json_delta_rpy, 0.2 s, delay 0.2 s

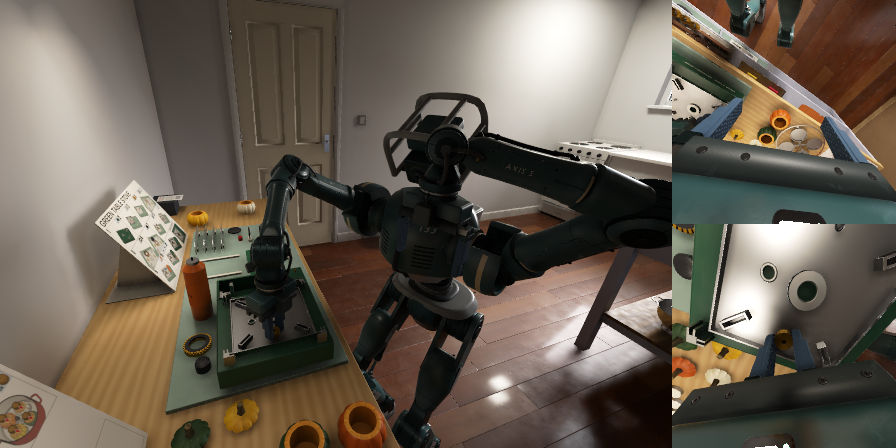R 515 -66 98, 1 -1 -100, -97 -26 -1, 23. L 309 171 327, 0 0 -100, 0 100 0, 110. Base. Camera 777 419 618, -62 -67 -42, -74 67 2

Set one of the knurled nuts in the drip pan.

{"right": {"position": {"x": 0.3, "y": -0.8, "z": -0.4}, "rotation": {"roll": -0.1, "pitch": 0.2, "yaw": -2.7}, "grip": 0.35}}
